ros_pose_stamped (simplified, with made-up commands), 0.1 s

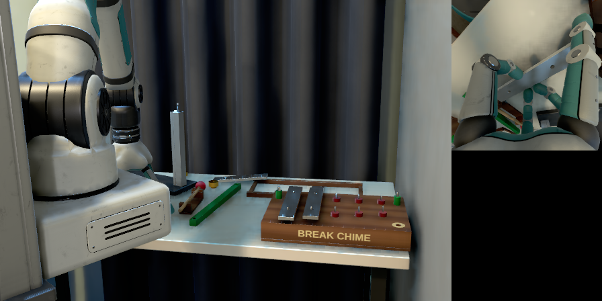R 353 297 28, 1 0 -100, 81 58 1, 28, tips 0 -24 133, 100 -32 140, 10 18 132, -10 19 132, -100 -32 140. Base. Camera -286 -704 448, 66 71 -25, 73 -69 -2
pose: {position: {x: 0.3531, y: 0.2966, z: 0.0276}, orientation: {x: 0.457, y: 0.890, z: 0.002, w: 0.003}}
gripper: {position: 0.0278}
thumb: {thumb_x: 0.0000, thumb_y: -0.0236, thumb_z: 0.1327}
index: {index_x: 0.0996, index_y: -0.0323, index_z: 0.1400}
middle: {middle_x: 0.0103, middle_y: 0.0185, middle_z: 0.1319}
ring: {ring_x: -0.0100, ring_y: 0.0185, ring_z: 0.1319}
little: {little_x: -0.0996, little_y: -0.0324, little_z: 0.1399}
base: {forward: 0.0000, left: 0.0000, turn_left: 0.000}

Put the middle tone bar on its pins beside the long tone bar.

pose: {position: {x: 0.3655, y: 0.2782, z: 0.0591}, orientation: {x: 0.415, y: 0.910, z: 0.002, w: 0.003}}
gripper: {position: 0.0129}
thumb: {thumb_x: 0.0000, thumb_y: -0.0096, thumb_z: 0.1227}
index: {index_x: 0.0967, index_y: -0.0315, index_z: 0.1414}
middle: {middle_x: 0.0122, middle_y: 0.0060, middle_z: 0.1259}
ring: {ring_x: -0.0118, ring_y: 0.0061, ring_z: 0.1258}
little: {little_x: -0.0953, little_y: -0.0313, little_z: 0.1421}
base: {forward: -0.0002, left: -0.0001, turn_left: 0.000}
